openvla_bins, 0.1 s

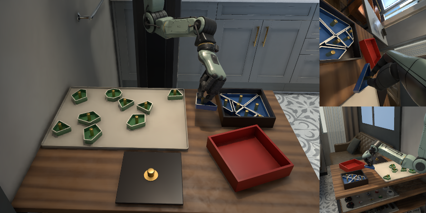R 165 -36 1009, -37 88 30, 54 47 -69, 0, tips 20 42 149, 22 69 150, 8 54 76, -13 52 67. Camera 707, 0 -79 -62

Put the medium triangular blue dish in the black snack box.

146 129 127 128 124 124 1 128 128 128 128 128 128 128 128 128 128 128 128
